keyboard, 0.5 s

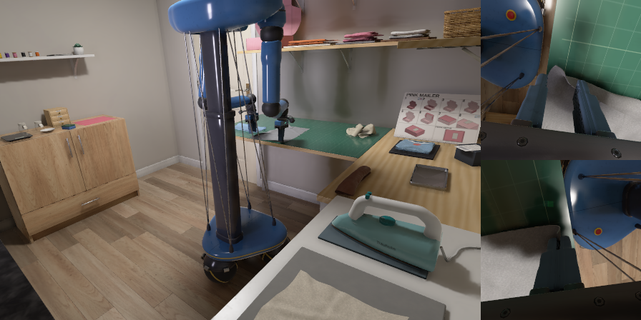R 235 552 1789, -6 99 -8, -65 -10 -76, 2. L 57 529 1937, 2 100 3, 65 -3 76, 33. Base. Camera 1380, -2 36 93, 100 6 0

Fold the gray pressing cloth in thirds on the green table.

R> z3 L> d20 f28 s26 x3
